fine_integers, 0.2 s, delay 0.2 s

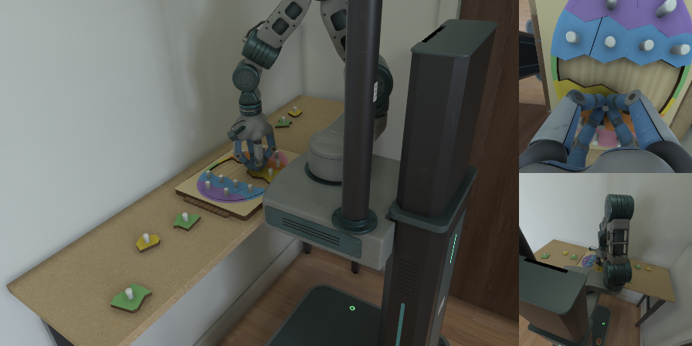R 328 -23 838, 0 0 -100, 77 -63 0, 9, tips 0 -14 157, 13 0 157, 0 14 157, -15 0 156. Base. Camera -339 800 1454, 53 -67 -52, -81 -58 -8
32758,-2329,83850,28355,13465,33,895,0,-1354,15706,1324,0,15698,0,1441,15728,-1503,0,15642,0,0,0

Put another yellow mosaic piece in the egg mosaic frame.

32743,-2384,83834,28357,13443,17,2362,0,-2219,15721,2212,0,15745,0,2211,15764,-2343,0,15666,-1,1,1
